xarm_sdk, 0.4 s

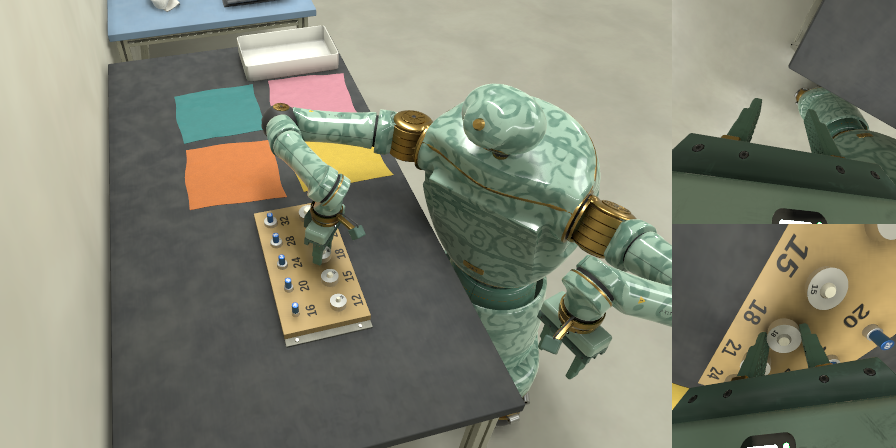R 469 -249 43, 3 -8 -100, 97 26 0, 41. L 460 300 153, -1 1 -100, -34 -94 -1, 57. Base. Camera 1147 353 1078, -53 -44 -72, -64 77 0
right.set_servo_cartesian([469.1, -249.1, 43.1, 179.8, 4.9, 105.1])
right.set_gripper_position(317)
left.set_servo_cartesian([459.8, 299.7, 152.7, -179.7, 0.8, -20.0])
left.set_gripper_position(444)
base.move(0.0, 0.0, 0.0)

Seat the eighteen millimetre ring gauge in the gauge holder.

right.set_servo_cartesian([469.7, -249.0, 40.0, 179.8, 5.0, 105.1])
right.set_gripper_position(7)
base.move(0.1, 0.1, 0.0)
